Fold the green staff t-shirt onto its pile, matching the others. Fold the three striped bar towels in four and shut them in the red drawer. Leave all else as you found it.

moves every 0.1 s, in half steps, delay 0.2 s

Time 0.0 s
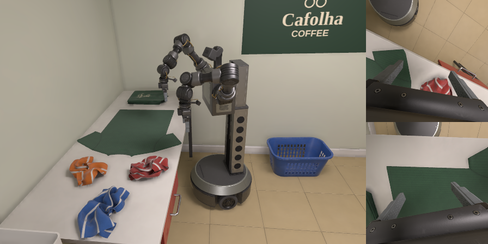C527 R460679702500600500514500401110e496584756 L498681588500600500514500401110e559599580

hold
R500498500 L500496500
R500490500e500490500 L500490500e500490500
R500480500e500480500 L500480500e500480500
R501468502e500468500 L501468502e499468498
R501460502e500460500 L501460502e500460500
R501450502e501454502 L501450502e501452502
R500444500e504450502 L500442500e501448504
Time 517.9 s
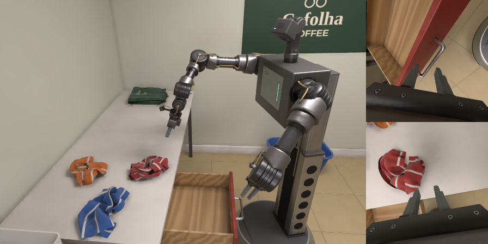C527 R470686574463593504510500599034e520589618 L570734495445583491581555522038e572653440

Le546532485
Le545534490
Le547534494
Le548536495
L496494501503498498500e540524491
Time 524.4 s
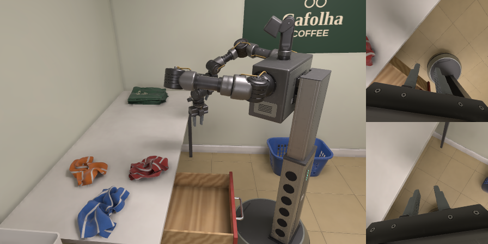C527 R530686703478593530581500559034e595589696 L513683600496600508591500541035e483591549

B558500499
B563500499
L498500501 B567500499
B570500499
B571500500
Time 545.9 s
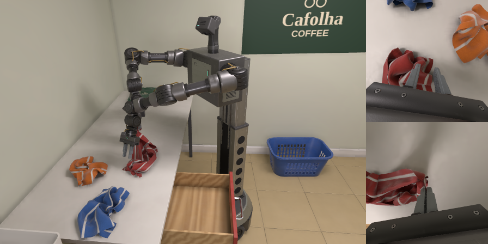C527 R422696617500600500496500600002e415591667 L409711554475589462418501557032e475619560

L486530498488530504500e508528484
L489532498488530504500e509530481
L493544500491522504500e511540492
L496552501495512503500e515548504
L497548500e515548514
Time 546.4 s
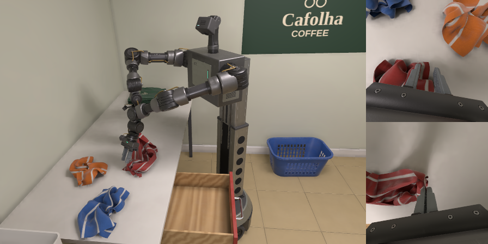C527 R422696617500600500496500600002e415591667 L406720554463585461433505574032e477626557

L500538500e512540513
L500522500e509524509
hold
hold
hold
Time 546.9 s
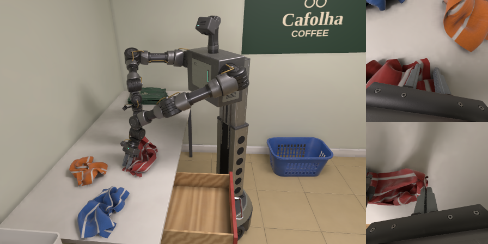C527 R422696617500600500496500600002e415591667 L406726554463584461434505575032e479634560

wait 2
L503502498502500499494
L505502497502500499489
L505504494
L505504494500500500488
L505504494
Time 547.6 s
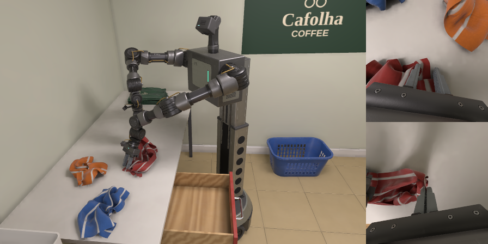C527 R422696617500600500496500600002e415591667 L406726554463584461434505575022e479634558

L505504494500500500493
L507504493
L507506495503500500497
L507506493
L505506494502500499495
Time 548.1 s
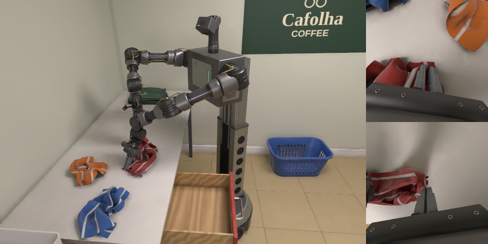C527 R422696617500600500496500600002e415591667 L408726552463584461434505575003e479633555

hold
hold
hold
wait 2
L503500498502498499500
L506494498505496497500
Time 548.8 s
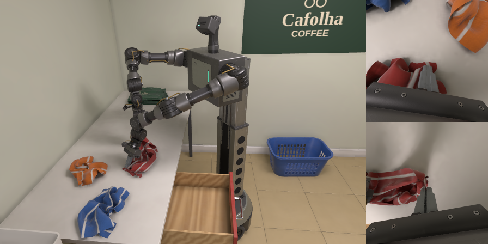C527 R422696617500600500496500600002e415591667 L408726552462584461434505575000e480633554

L508484497507492495500
L508472497509490496500
L507466500509488496500
L509466499511488495500
L510466500511488495500
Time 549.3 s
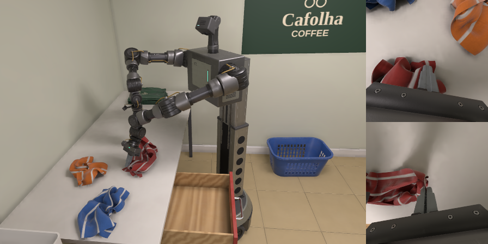C527 R422696617500600500496500600002e415591667 L410721551468588464428502570000e479629550

L509466499511486495500
L507468500510488493500
L507472500508490494500
L507478500507492495500
L504484499504494499500
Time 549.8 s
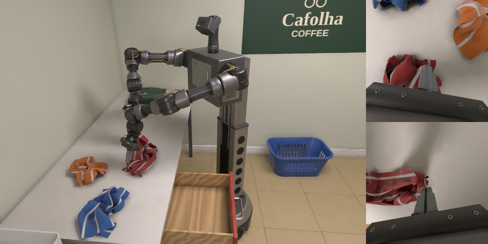C527 R422696617500600500496500600002e415591667 L412714551475592469422500563000e478624547

hold
L502498499
hold
hold
hold
L498500501498502501510
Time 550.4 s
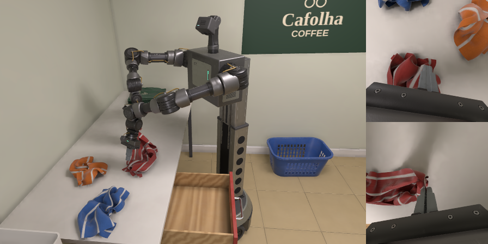C527 R422696617500600500496500600002e415591667 L412712551476592470421499561000e478622546

L496500501496506501526
L491500501494508502500
L488502501492510506512
L484506502489512505500
L481512501486512505500
L476520500485512503500
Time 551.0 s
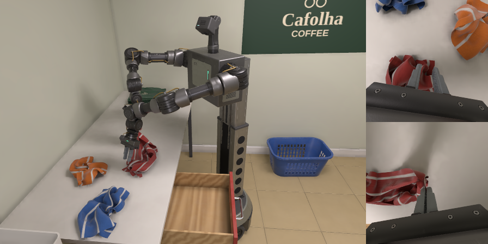C527 R422696617500600500496500600002e415591667 L410712551472590467425500566026e478623547

L474528501485512503500
L478536501485512503500
L487540499488510504500
L494542499
L497540500e514542527
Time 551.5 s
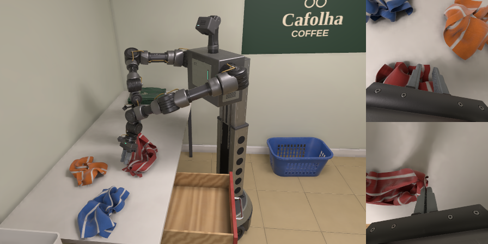C527 R422696617500600500496500600002e415591667 L405720551466585459432508573026e478630559

L500534500
L502524499
L500512500
hold
hold
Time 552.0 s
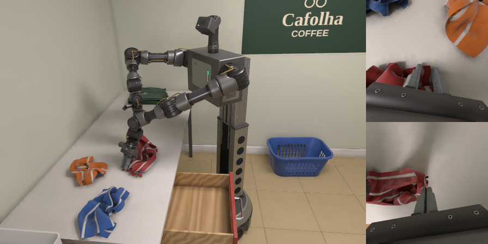C527 R422696617500600500496500600002e415591667 L404727551465584459432508573026e480637565

hold
L503504498500500500495
L505504497500500500490
L507506493
L509506491499500498493
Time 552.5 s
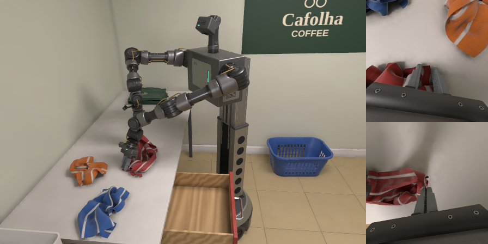C527 R422696617500600500496500600002e415591667 L404727551464584459433508574017e480637564

L509506489
L509506491502500499497
L509506491502500499500
L507506493502500499495
hold
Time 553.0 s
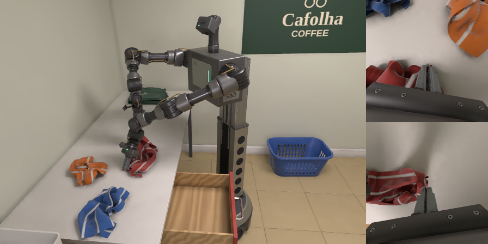C527 R422696617500600500496500600002e415591667 L406727549464584458433508574005e480636559

L504508495
hold
hold
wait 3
L505502497503498498500
L505494497505496497500
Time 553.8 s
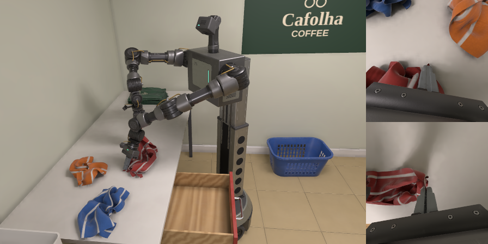C527 R422696617500600500496500600002e415591667 L406727549464584459433508574000e480636558

L508484497508492497500
L507474500509490496500
L509466499511488495500
L509464499513488494500
L509464499514488495500
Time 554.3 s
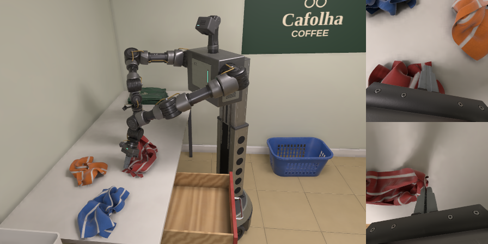C527 R422696617500600500496500600002e415591667 L408721548470588462428505569000e479632554

L508466497512488496500
L508470497512490496500
L507472500509492496500
L507478500508492497500
L506486501505494497500
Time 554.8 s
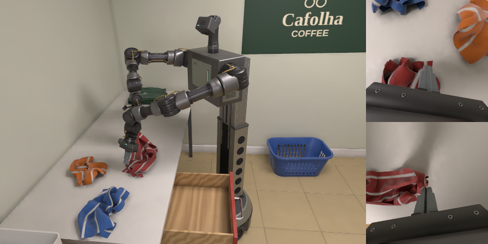C527 R422696617500600500496500600002e415591667 L409714548476592469422501563000e478626549

L502492499
L500496500502500499500
hold
L500500500
hold
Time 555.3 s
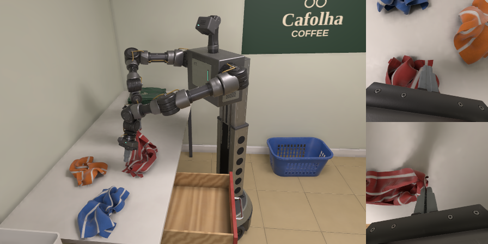C527 R422696617500600500496500600002e415591667 L410712548478593471421500561000e478625548

L501500502
R504500502 L504500502 B502500500
R508500504 L508500504 B504500500
R511500505 L511500505 B506500500
R515500507 L515502507 B508500500
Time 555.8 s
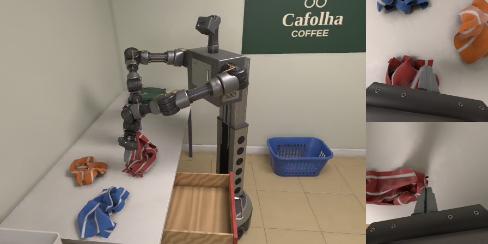C527 R422696617499600500496500600002e414591666 L410712548478593470421500561000e477625547

R519500509 L519502509 B510500500
R521500512 L523502511 B512500500
R524500513 L524500513 B513500500
R526500513e502494499 L526500513 B514500500
R528500515 L528500512 B515500500
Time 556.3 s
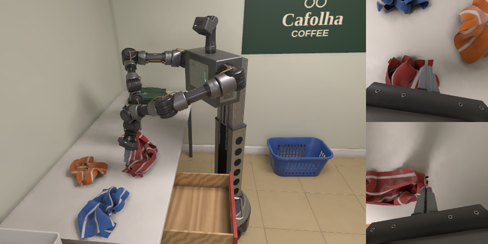C527 R422696617500600500496500600002e409591665 L410712548478593470421500561000e474626540

R530500515 L530500515 B516500501
R530498515 L530500515 B517500501
R529500514 L529500516 B517500500
R530500515 L532500517 B517500500
R532500517 L532500517 B516500500
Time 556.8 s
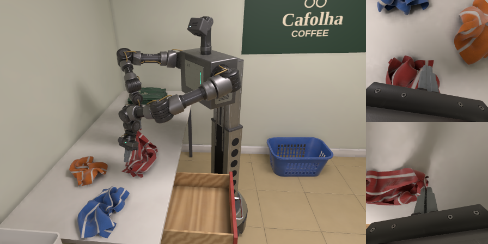C527 R422696617500600500496500600002e401590662 L410712548477593470421500561000e468627531

R530500518 L530500515 B516500500
R528500515 L528500515 B515500500
R525500514 L526500513 B514500500
R524500513 L524500513 B513500500
R523500511 L521500512 B511500500
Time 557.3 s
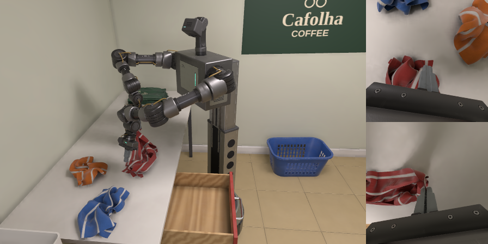C527 R422696617500600500496500600002e394591659 L410712548477593470421500561000e463629525

R519500509 L519500509 B509500500
R516500508 L515500507 B508500500
R512498506 L512498506 B506500500
L508500504 B504500500
R503500500
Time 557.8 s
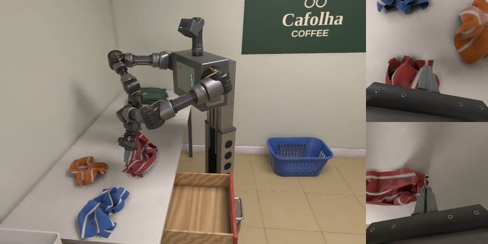C527 R422696617500600500496500600002e390592656 L410712548477593470421500561000e459630523

hold
hold
hold
hold
hold
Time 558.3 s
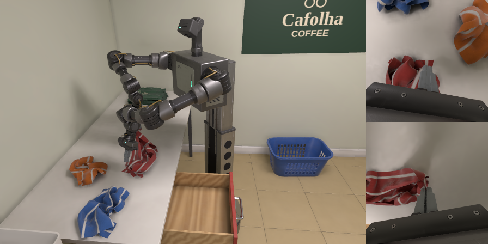C527 R422696617500600500496500600002e390592656 L410712548478593470421500561000e459630522

hold
hold
L496500501502498499510
L490500503505498497500e495488503
L482500503508496494500e491482509
L478502503510496493509e491480509
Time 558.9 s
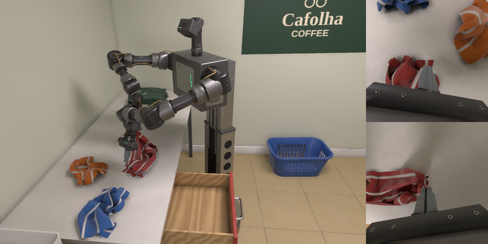C527 R422696617500600500496500600002e390592656 L410712548478593471420500560001e458629523

L477504506511494492500e492484513
L477504506513494494507e488486518
L479502505514494492500e490490517
L483504504514494492508e494492512
L490506503514494492500
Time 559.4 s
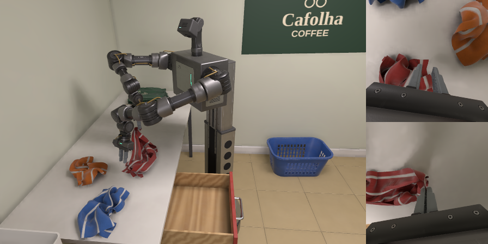C527 R422696617500600500496500600002e390592656 L404713549486597480417500556025e456625527

L494510502511494492500
L498520501509494491500
L501532502507494493500
L502544499504494492500
L502550496503494493500
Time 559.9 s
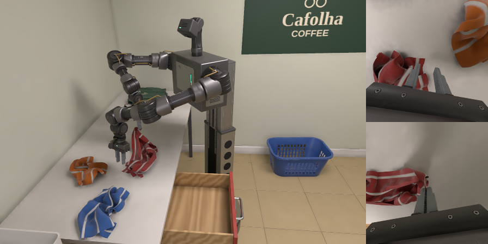C527 R422696617500600500496500600002e390592656 L402717550494599489415501552033e455627531

L508542497504496495500
L514526492
L517510490
L517504490
L513504491
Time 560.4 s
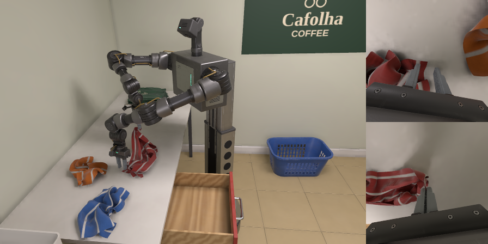C527 R421696617500600500496500600002e390592656 L404726549499600491413503549033e456632533

L508508497
L503510498
L502510499
L500508500
L500506500
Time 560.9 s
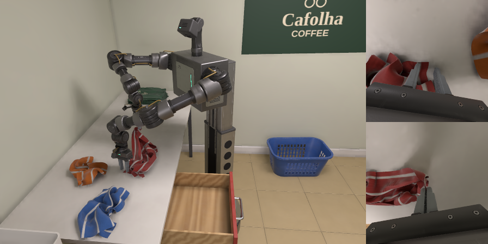C527 R422696617500600500496500600002e390592656 L406727547498600491413503549033e457633531

hold
hold
L502506499500500500497
L504506499
L506506498500500500494
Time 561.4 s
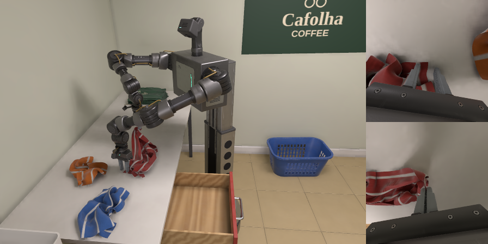C527 R422696617500600500496500600002e390592656 L406728547499600491413504549033e457633532

L505506497500500500493
L505506497
L505506497501500502496
L505506497
L505508497500500500496
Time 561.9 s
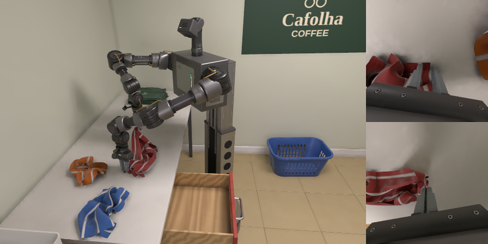C527 R422696617500600500496500600002e390592656 L408728547499600490413504550019e457633530

L507508495500500500500
L505508497500500500496
L507508495
L505508497500500500497
L507508495
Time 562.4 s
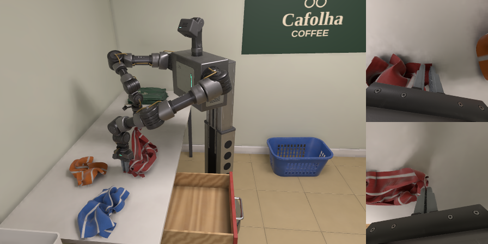C527 R422696617500600500496500600002e390592656 L408728546499600490413504550011e458633528

L505508497501500502497
L507508495
L506508498
hold
hold
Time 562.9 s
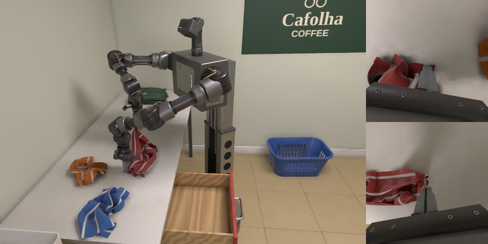C527 R422696617500600500496500600002e390592656 L409728546498600491413503550000e459633526

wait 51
L496508498501500502500
L490506500502502506500
L482506498499504508500
L476506500496508505500
L468506500493510505500
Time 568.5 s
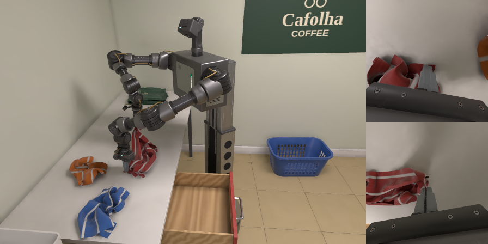C527 R422696617500600500496500600002e390592656 L409727546496600491414501550000e459633525

L463506499493510505500
L460506499493512507500
L460506499493512507500
L462506498493512507500
L461506501492510506500
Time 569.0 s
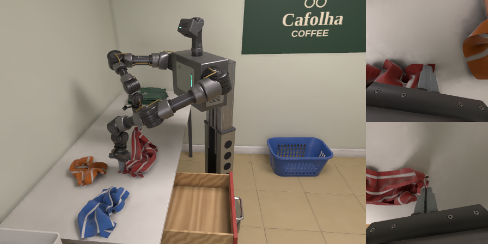C527 R422696617500600500496500600002e390592656 L401727546491599487418500558000e456632534

L466508500492510506500
L471508501495508506500
L482508498498506504500
hold
hold
